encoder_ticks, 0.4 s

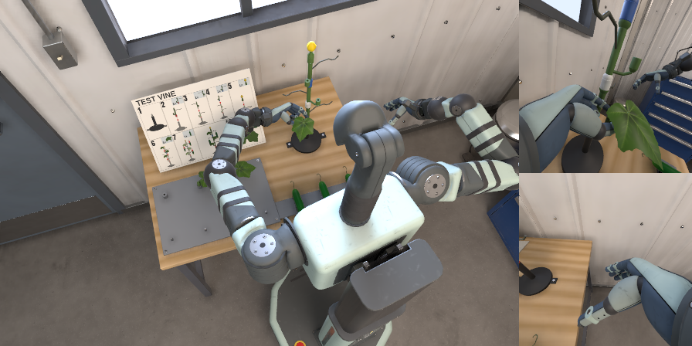R joints 137 117 52 122 62 10 -35, 391 -388 905, 20 62 -76, 82 -53 -22, 81, tips 13 -10 103, 18 89 104, 3 90 105, -11 90 102. L joints 76 7 77 48 9 -56 -43, 506 -125 911, -71 -59 -38, -61 79 -7, 13, tips 12 -22 104, 13 -59 105, 5 -36 59, -8 -33 54. Torso joints 720. Base. Camera -189 280 2091, 44 -14 -89, -43 -90 -7
3610,3385,2635,3441,2754,2156,1649,81,13,-10,103,18,89,104,3,90,105,-11,90,102,2913,2130,2924,2599,2151,1414,1561,13,12,-22,104,13,-59,105,5,-36,59,-8,-33,54,720,0,0,2048

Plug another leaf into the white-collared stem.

3610,3385,2635,3441,2754,2156,1649,81,13,-10,103,18,89,104,3,90,105,-11,90,102,2916,2126,2922,2582,2151,1400,1563,12,13,-22,104,12,-57,105,5,-36,62,-8,-33,55,720,0,0,2048
